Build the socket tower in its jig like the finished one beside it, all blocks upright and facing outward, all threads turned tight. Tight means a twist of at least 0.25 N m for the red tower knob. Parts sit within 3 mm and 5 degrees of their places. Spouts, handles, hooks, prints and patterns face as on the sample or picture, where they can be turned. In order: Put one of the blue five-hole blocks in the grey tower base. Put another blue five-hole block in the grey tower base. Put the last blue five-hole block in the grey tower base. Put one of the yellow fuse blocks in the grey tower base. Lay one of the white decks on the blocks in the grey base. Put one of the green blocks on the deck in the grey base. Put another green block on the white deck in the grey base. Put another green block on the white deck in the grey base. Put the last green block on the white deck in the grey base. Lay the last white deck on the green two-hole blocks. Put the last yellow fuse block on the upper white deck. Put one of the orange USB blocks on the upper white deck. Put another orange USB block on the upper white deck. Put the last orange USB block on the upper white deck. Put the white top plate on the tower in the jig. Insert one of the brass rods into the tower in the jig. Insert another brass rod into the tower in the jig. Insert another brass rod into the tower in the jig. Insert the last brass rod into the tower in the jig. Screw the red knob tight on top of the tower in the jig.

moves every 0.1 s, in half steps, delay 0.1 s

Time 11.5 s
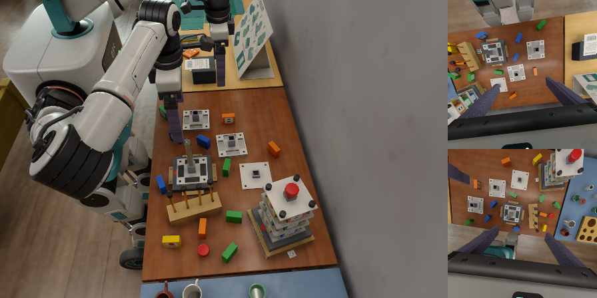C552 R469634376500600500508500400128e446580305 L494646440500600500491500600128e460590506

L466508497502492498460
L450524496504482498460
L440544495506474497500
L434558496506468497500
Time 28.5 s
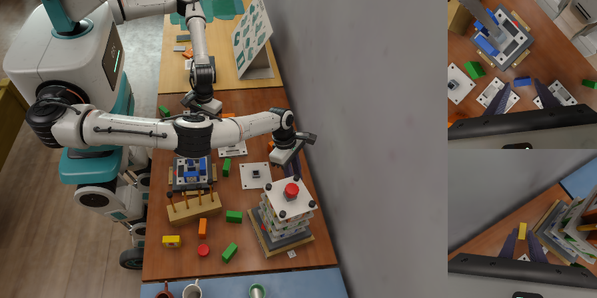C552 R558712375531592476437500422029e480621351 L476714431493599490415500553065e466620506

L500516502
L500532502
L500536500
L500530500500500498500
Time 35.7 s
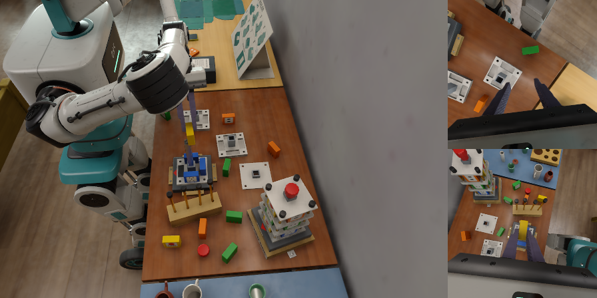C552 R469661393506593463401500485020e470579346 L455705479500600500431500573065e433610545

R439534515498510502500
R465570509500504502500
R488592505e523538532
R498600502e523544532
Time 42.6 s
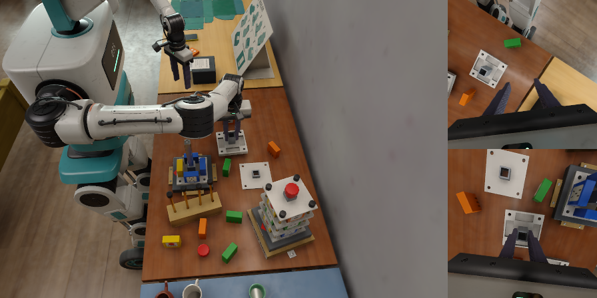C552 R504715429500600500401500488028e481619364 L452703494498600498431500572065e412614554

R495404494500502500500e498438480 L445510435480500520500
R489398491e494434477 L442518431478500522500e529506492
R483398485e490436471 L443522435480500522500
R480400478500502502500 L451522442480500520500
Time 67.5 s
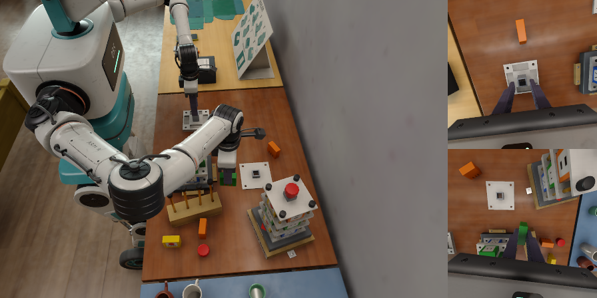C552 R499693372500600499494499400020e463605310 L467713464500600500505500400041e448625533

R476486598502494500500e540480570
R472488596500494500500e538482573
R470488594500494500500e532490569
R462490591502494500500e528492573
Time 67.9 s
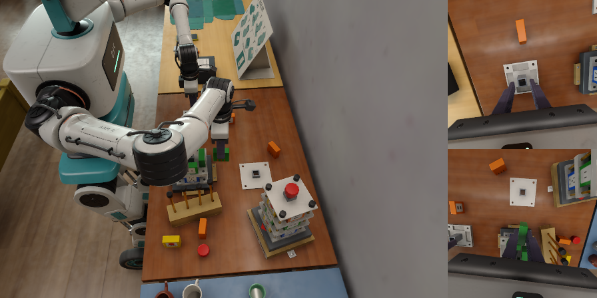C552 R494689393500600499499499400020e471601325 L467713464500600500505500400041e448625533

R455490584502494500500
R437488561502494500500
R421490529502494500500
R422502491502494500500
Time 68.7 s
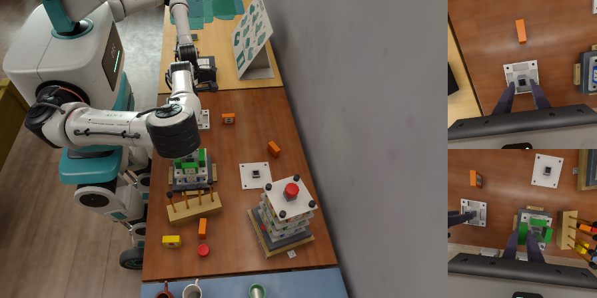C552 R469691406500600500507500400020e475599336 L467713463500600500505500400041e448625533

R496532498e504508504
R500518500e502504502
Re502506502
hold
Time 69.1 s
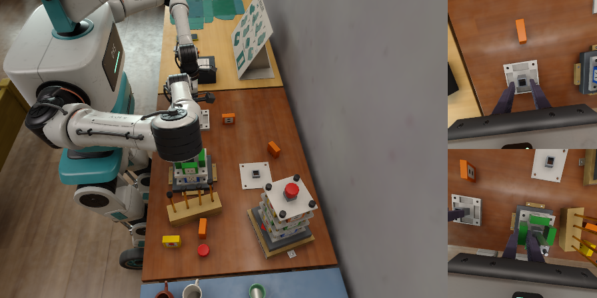C552 R467698405500600500507500400020e476602336 L467713464500600500505500400041e448625534

hold
hold
hold
R500508498 L500516500
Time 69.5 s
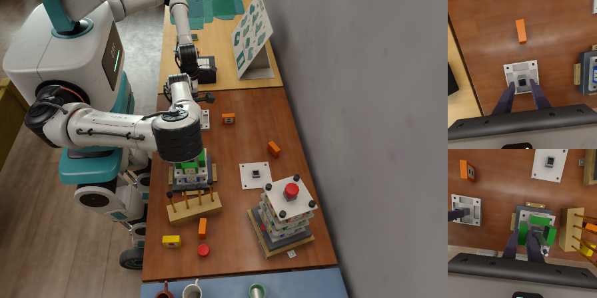C552 R467698405500600500507500400020e476603336 L467713464500600500505500400041e448625533

R502514498 L498532500500500502500
R502514500 L500536500
R500512500 L500532500
R500514500 L500524500
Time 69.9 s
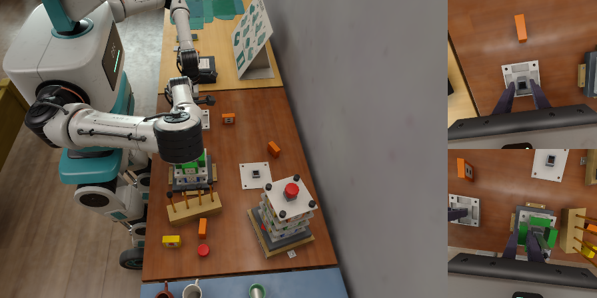C552 R467701405500600500507500400020e477604336 L467719464499600500506500400041e448628533

R500516500 L500512500500500500479
R500510500 L500506500
L500504500
hold
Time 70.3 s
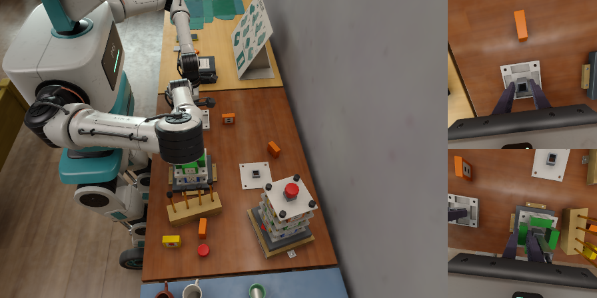C552 R467703405500600500507500400020e477605337 L467722464499600500506500400041e448629532

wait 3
L500500500500500500492
hold
hold
R500504500502502500510
R500504500502502500505
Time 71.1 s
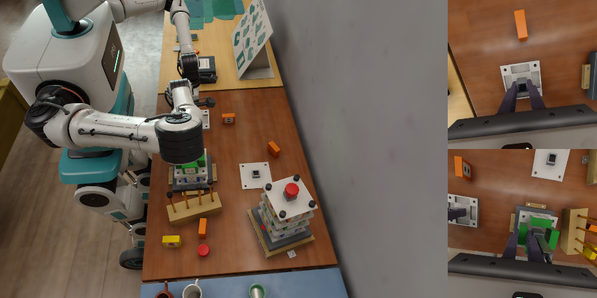C552 R467703405500600500507500400020e477605337 L467722464499600500506500400027e448630532

R500504500500500500500
hold
hold
hold
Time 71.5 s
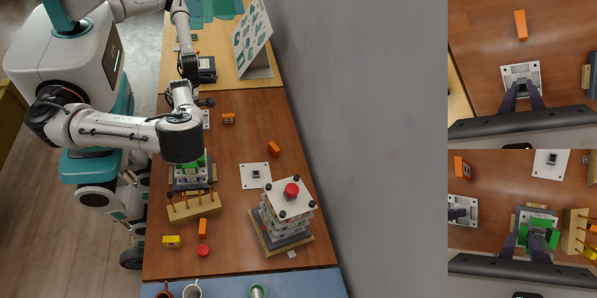C552 R467703405500600499507499400025e477606337 L467722464499600500505500400027e448630532

R500488500 L500490498e504486500
R500468500 L500472496
R500446500 L499450490
R500426500e485450485 L498434478
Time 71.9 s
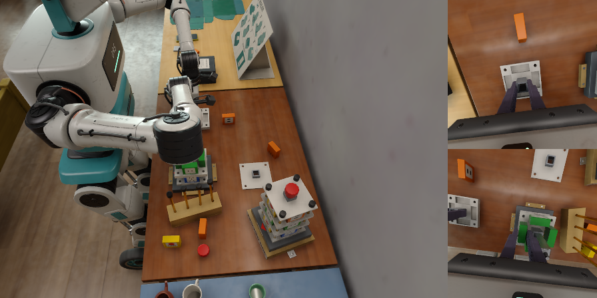C552 R467698405500600500507500400025e476604336 L467718463499600500505500400027e449627532

R500410498 L499424464
R500400496 L498420452
R494414475500508500500 L497420444500498500500
R489440437498526500500 L497422440
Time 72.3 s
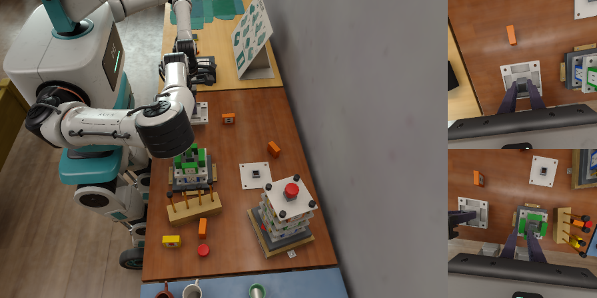C552 R467678404500600500506500400025e472593332 L466701454499600500506500400027e453621528

R486466406496540500540 L496424433
R485484396496546500500e438498406 L496426429e535456439
R485494394496550502500e430506408 L498430430
R485498392494552503500 L498432428
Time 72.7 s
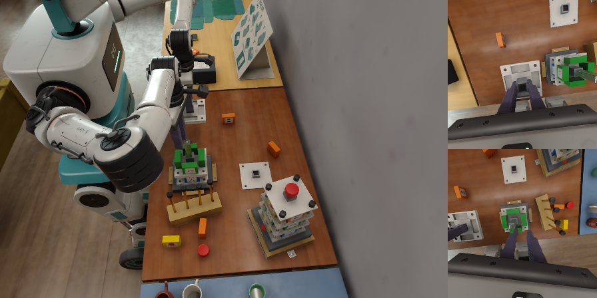C552 R464671384501600498476499403033e461590314 L465684440499600500506500400027e461612516

R485504392494552503500 L499436422
R485508392492552505500 L501442418
R483514394494552505500 L503450414500498498500
R485524396494552503500 L506458412
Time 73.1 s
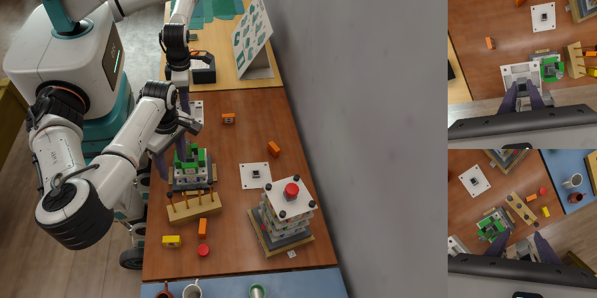C552 R460673358495600495437493423065e437601291 L465669420500600501507501400027e468602494

R486538400494552503500 L506468410
R488554409494552501500 L508480412498500500500
R489568419492552497500 L509492422
R490580433491552493500 L507506436
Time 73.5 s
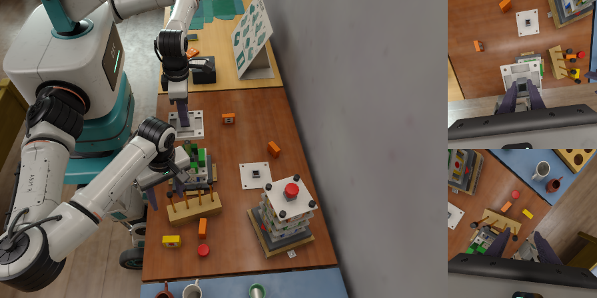C552 R457682340493600495414491450065e421613283 L467665403499600501507501400027e469600480

R492588449491550489500 L504518458
R497592464491548487500 L502526480
R498584476491540489500 L502522496
R499572488493528489500 L502512502
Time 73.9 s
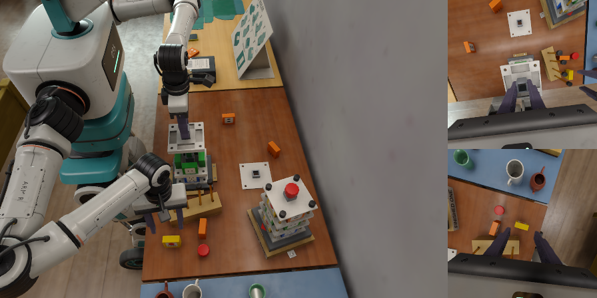C552 R456701330497600491401496485065e408621282 L467669395500600500507500400027e468601470

R501558494495516492500
R500544496498506496500
R500528500
R500512502
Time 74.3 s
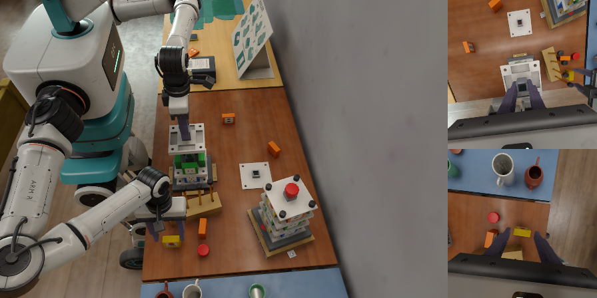C552 R456713329500599488400500496065e411620282 L467670395500600500507500400027e469602470

hold
hold
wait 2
R500516498 L500508500
R500532498500502500500 L498514500
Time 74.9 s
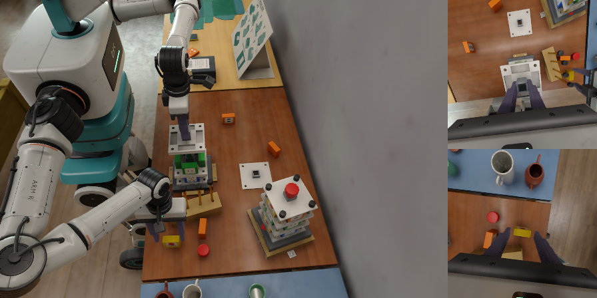C552 R456715329500599488400500496065e413620282 L467670395500600500507500400027e469602470

R500536498 L498514498
R500530500 L500512500
R500520500 L500512500
R500512500500500498481 L500514500
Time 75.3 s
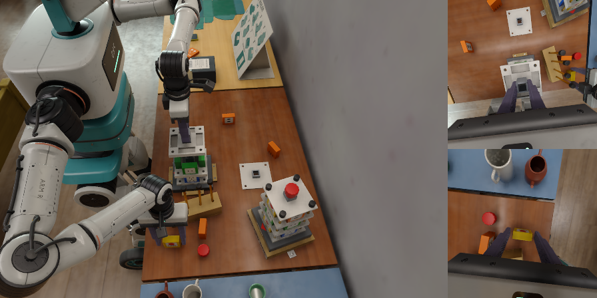C552 R456721328500599488400500497065e416620282 L467673395500600500507500400027e469604470

R500508500 L500524500
L500534500
L500542500
R500500500 L500546500
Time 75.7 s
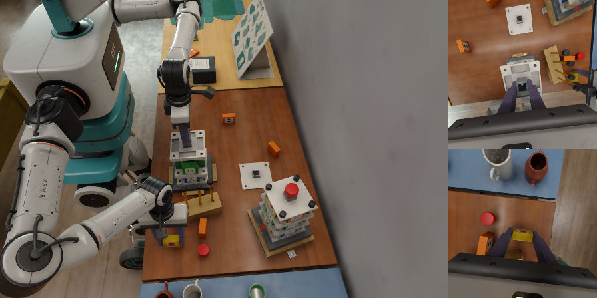C552 R456723328501599488400500497051e417620283 L467679395500600500507500400027e469606470

L500542500
L500534500
L500526500
L500520500
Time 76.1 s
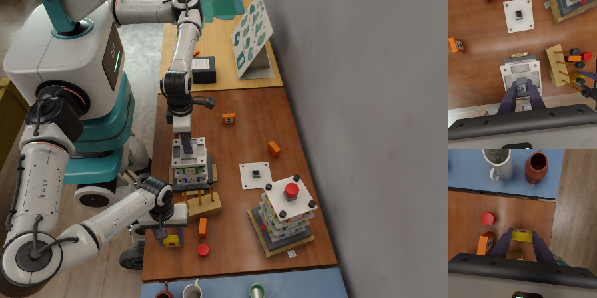C552 R456723328501599488400501497051e417620283 L467688395500600500507500400027e470611470

L500510500
hold
hold
L500502500500500500513
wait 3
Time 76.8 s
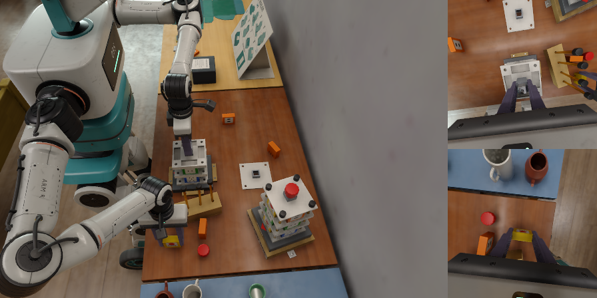C552 R456723328501599488400501497051e417620283 L467690395500600500507500400027e470612469

hold
hold
R500490500 L500488500
R500470500 L500468500
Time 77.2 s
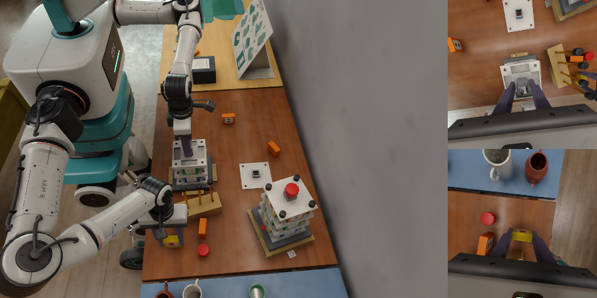C552 R456723328501599488400500497051e417620283 L467690395500600500507500400040e470612469

R500450502502504500500 L500446500
R500434504502514500500 L500424500
R498426504502522502500 L509428517500506502500
R497422506502530502500 L524452546498518502500
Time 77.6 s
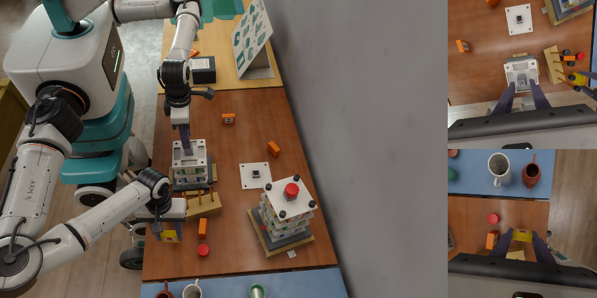C552 R456711329500599489400501504051e411620282 L467677395500600500507500400040e469607470

R499420510502534504500 L536486569496534500525
R501420514502536504500 L543516582496548498500
R500422518502536504500 L545534586496558498500
R500424520502536504500 L545542586496560498500
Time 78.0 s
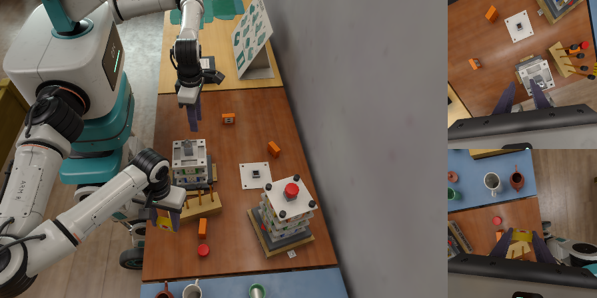C552 R456693331496600492404498529051e408620281 L476675411500600497478497403040e470606485

R500426526500536504500 L545544584496560498500
R499430534500536502500 L545546584496562496500
R500436544498536500500 L545548584496562496500
R502442552498536500500 L543548582496560496500
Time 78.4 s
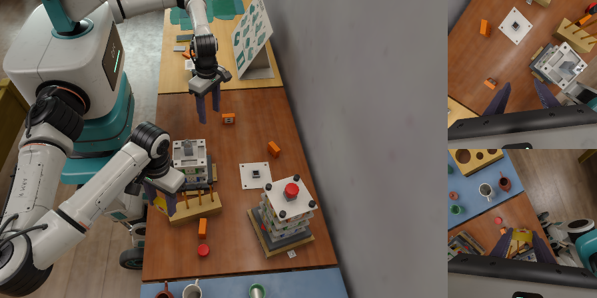C552 R455677338492600494416497554051e414617282 L486685430500600493436495423065e466614504

R501454562498534500500 L541552580497560494500
R502472572500536500500 L541554580497562494500
R501488576500536500500 L540556576497560494500
R501502578500536498500 L538558570497556492500
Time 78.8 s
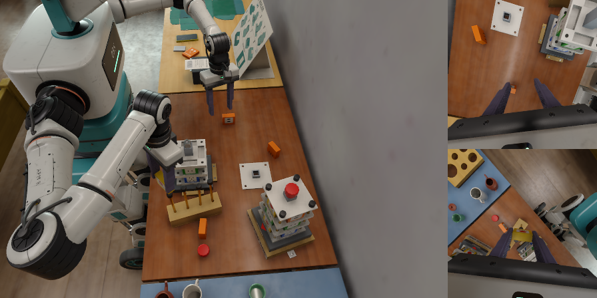C552 R456668352491599494433499575051e430608287 L495697447500599490409496460065e460620518

R501514580500536498500 L531556557499548494500
R501520578502536498500 L524554544499534494500
R501524576502536500500 L516548527498520496500
R501524576500536500500 L507540515
